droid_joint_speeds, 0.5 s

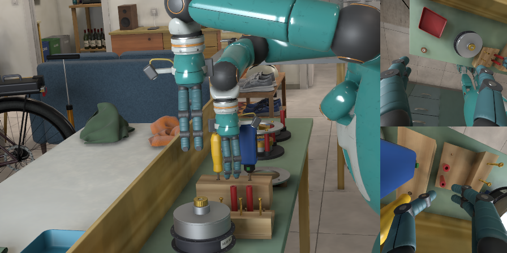R joints 93 27 -76 90 89 -83 -20, 427 46 126, -1 6 -100, -19 98 6, 29, tips 0 -23 146, 12 23 147, -12 22 147. L joints 106 83 -81 82 -73 100 -67, 477 402 330, -1 0 -100, 0 -100 0, 126, tips 0 75 145, 12 -74 147, -12 -74 147. Torso joints 481. Base. Camera 385 1495 637, 9 -96 -26, -100 -7 -7

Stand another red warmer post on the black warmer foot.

[-0.03, -0.02, -0.02, -0.02, -0.03, 0.03, 0.00, 0.77, 0.000, 0.000, 0.000, 0.000, 0.000, 0.000, 0.000, 0.000, 0.000, 0.00, 0.00, 0.00, 0.00, 0.00, 0.00, 0.00, 0.00, 0.000, 0.000, 0.000, 0.000, 0.000, 0.000, 0.000, 0.000, 0.000, 0.000, 0.000, 0.000, 0.000]
